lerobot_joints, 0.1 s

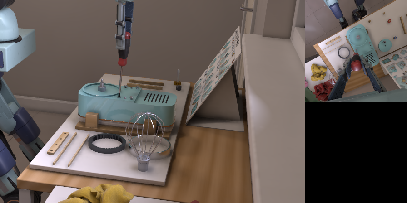R joints -1 18 -23 102 8 63 -10, 466 -137 1022, -1 1 -100, 25 97 1, 31. Torso joints 329. Base. Camera 685 -1514 1366, -8 93 -35, 99 11 6
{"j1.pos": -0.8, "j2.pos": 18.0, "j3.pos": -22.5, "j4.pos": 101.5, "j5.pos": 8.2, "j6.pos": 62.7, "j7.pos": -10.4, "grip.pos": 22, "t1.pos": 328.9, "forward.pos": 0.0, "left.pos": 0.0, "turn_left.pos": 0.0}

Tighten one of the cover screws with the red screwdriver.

{"j1.pos": -2.8, "j2.pos": 18.3, "j3.pos": -25.0, "j4.pos": 102.2, "j5.pos": 8.8, "j6.pos": 61.9, "j7.pos": 3.9, "grip.pos": 16, "t1.pos": 328.6, "forward.pos": 0.0, "left.pos": 0.0, "turn_left.pos": 0.0}
